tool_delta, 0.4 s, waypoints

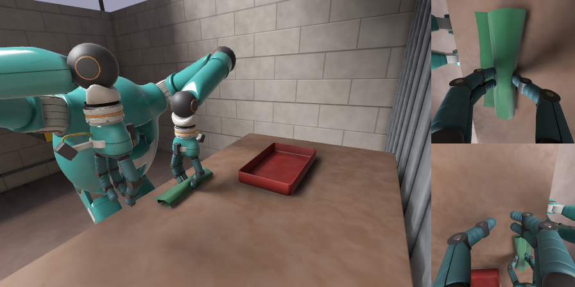R -192 229 368, 0 100 0, -80 0 60, 24, tips 0 -22 146, 12 20 147, -12 20 147. L -104 329 595, -6 100 4, 80 8 -59, 26, tips 0 24 146, 12 -19 147, -12 -19 147. Base. Camera 358, -2 34 94, 100 5 0

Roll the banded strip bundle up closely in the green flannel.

R500500500500500500501t500499500i500501500m500500500 L498489498466500500484t500484495i500511497m500513496 B500500500
